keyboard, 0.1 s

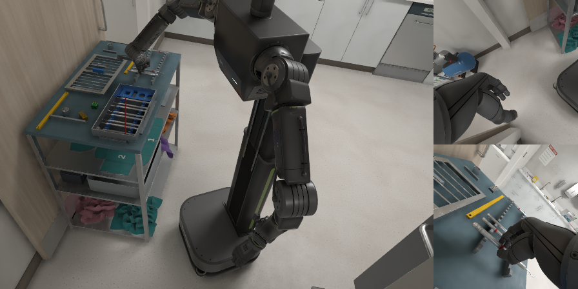R -288 895 1343, 1 100 6, 10 -6 99, 7, tips 13 29 104, 20 49 105, 6 48 106, -8 34 51, -18 33 47. L 227 1091 486, 24 97 10, 90 -26 36, 30, tips 13 -18 105, 18 -61 105, 3 -60 105, -10 -61 102, -23 -62 92. Base. Camera 1807, 8 72 69, 99 -11 0

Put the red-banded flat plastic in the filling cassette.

R> a1 r1 s15 q7 x7 L> x1
